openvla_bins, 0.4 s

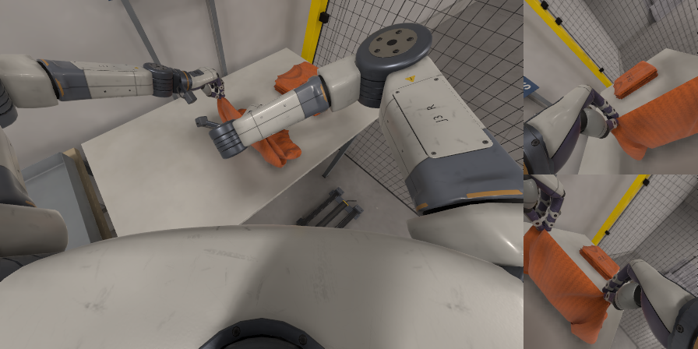R -11 -165 590, 18 9 98, 40 -92 1, 0, tips 14 41 124, 22 50 126, 5 51 126, -13 47 122, -28 49 109. L -156 -304 662, 29 15 95, -64 77 7, 0, tips 15 -38 124, 21 -50 126, 8 -50 126, -13 -47 121, -28 -49 110. Base. Head 0 63. Camera 1516, 0 -45 -89

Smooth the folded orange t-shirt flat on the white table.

103 163 148 121 124 127 0 128 128 128 128 128 128 128 128 128 128 128 128 128 128 128 103 163 147 123 123 130 0 128 128 128 128 128 128 128 128 128 128 128 128 128 128 128 128 128 128 128 128
